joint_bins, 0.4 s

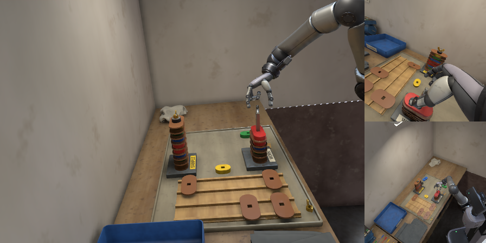R joints 151 2 -84 125 86 -71 -74, 296 -444 241, 38 37 -85, 71 -71 1, 41, tips 13 2 104, 12 76 106, 5 36 61, -8 34 54. Torso joints 736. Base. Camera 1143 164 622, -59 -72 -38, -74 66 -11

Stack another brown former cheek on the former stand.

109 112 176 158 187 148 104 131 128 128 128 128 128 128 128 128 128 128 128 129 128 128 128 128
